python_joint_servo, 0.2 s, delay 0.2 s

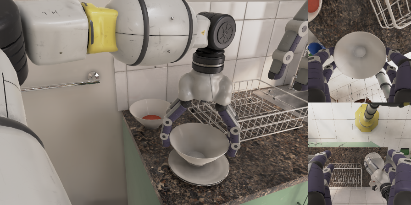R joints 143 29 -97 102 140 -99 -22, 449 -129 395, 0 0 -100, -11 99 0, 202, tips 29 -117 235, 29 116 235, -29 116 235, -29 -116 235. L joints 116 19 -101 96 -67 85 -44, 638 50 108, 0 0 -100, -45 -89 0, 174, tips 30 101 236, 29 -99 236, -29 -98 236, -29 101 235. Torso joints 555. Camera 126 330 531, 86 -22 -46, -25 -97 1
right.servo_j([2.504, 0.498, -1.699, 1.782, 2.438, -1.721, -0.381])
right.gripper.move(0.202)
right.move_thumb(0.029, -0.117, 0.235)
right.move_index(0.029, 0.116, 0.235)
right.move_middle(-0.029, 0.116, 0.235)
right.move_ring(-0.029, -0.116, 0.235)
left.servo_j([2.017, 0.338, -1.770, 1.675, -1.162, 1.490, -0.760])
left.gripper.move(0.174)
left.move_thumb(0.030, 0.101, 0.236)
left.move_index(0.029, -0.099, 0.236)
left.move_middle(-0.029, -0.098, 0.236)
left.move_ring(-0.029, 0.101, 0.235)
torso.move(0.555)

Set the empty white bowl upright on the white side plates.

left.servo_j([2.012, 0.331, -1.769, 1.695, -1.164, 1.480, -0.736])
left.gripper.move(0.159)
left.move_thumb(0.029, 0.092, 0.238)
left.move_index(0.029, -0.079, 0.239)
left.move_middle(-0.029, -0.079, 0.238)
left.move_ring(-0.029, 0.078, 0.238)
